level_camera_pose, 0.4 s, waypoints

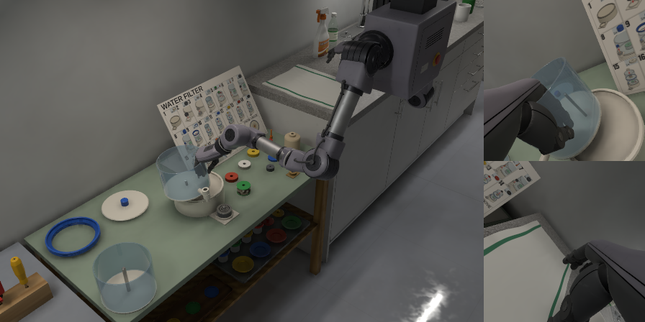R 425 930 2097, 2 95 32, -78 -18 60, 96, tips 15 -12 123, 26 105 124, 5 106 125, -16 106 122, -40 102 103. L -160 1062 1475, -11 99 5, 96 12 -25, 0, tips 16 -39 123, 21 -52 126, 5 -50 124, -11 -49 122, -31 -60 108. Base. Camera 1245, -2 57 82, 100 3 0
R606732774502595532422482560096t500500500i500500500m500500500r500500500l500500500 L460766619489599505596512475000t500500500i500500500m500500500r500500500l500500500 B500500500

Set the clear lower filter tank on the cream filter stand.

L470770632481598499598519492000t507457470i498530482m500508495r501509495l499500500
